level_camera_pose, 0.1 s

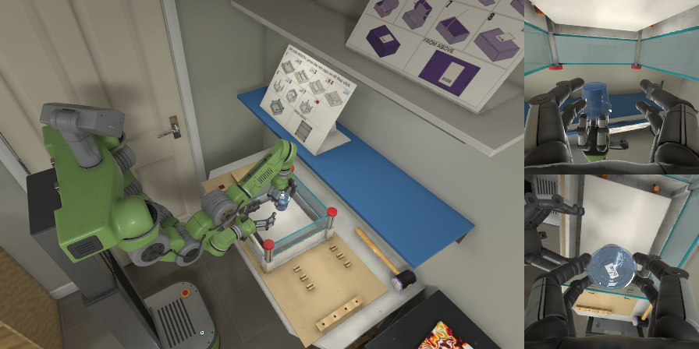R 81 984 865, 1 100 0, 71 0 70, 57, tips 19 -35 146, 18 38 146, -18 36 146, -18 -36 146. L 12 1051 846, 71 8 70, -70 1 72, 79, tips 19 48 147, 18 -47 147, -18 -48 146, -18 48 147. Base. Camera 1240, 0 70 71, 100 0 0
R520746466501600500571500570057t500500500i500500500m500500500r500500500 L503763462571508570430501572079t500500500i500500500m500500500r500500500 B500500500

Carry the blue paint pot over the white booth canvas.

R515752471500600501571500570042t499537486i502447476m502448475r502552476 L503763462571508570430501572080
